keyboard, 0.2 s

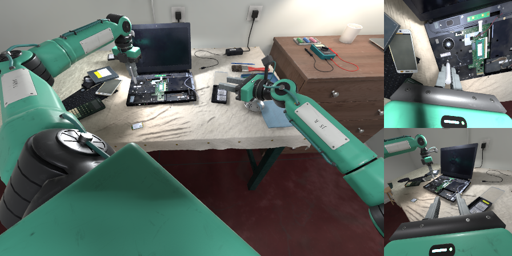R 127 390 554, -72 26 64, 67 0 75, 40. L -279 467 738, 2 100 -1, 95 -2 -30, 12. Camera 578, 0 76 65, 100 0 0

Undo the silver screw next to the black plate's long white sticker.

L> s1 x11
